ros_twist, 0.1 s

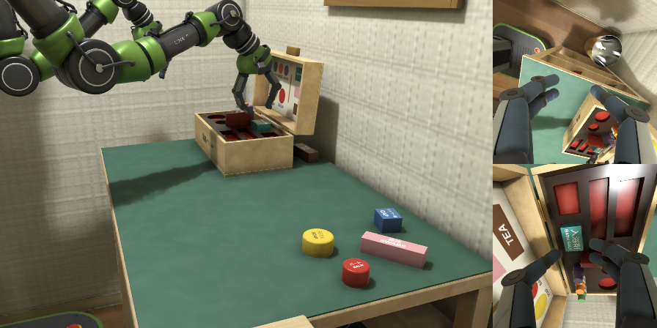R 680 -3 143, 11 8 -99, -99 7 -10, 41, tips 0 -30 145, 12 29 146, -12 29 146. L 458 282 192, 0 -1 -100, 96 29 0, 45, tips 0 32 145, 12 -31 146, -12 -31 146. Base. Camera 263 -1071 397, 32 88 -34, 94 -34 0

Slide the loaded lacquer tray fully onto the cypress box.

right_twist: {linear: {x: -0.011, y: 0.003, z: 0.001}, angular: {x: -0.01, y: 0.00, z: -0.26}}
right_gripper: {position: 0.037}
right_thumb: {thumb_x: 0.000, thumb_y: 0.031, thumb_z: 0.000}
right_index: {index_x: 0.000, index_y: -0.043, index_z: 0.000}
right_middle: {middle_x: 0.000, middle_y: -0.041, middle_z: 0.001}
left_twist: {linear: {x: 0.000, y: 0.000, z: 0.000}, angular: {x: 0.00, y: 0.00, z: 0.00}}
left_gripper: {position: 0.045}
left_thumb: {thumb_x: 0.000, thumb_y: 0.000, thumb_z: 0.000}
left_index: {index_x: 0.000, index_y: 0.000, index_z: 0.000}
left_middle: {middle_x: 0.000, middle_y: 0.000, middle_z: 0.000}
cmd_vel: {linear: {x: 0.000, y: 0.000}, angular: {z: 0.00}}
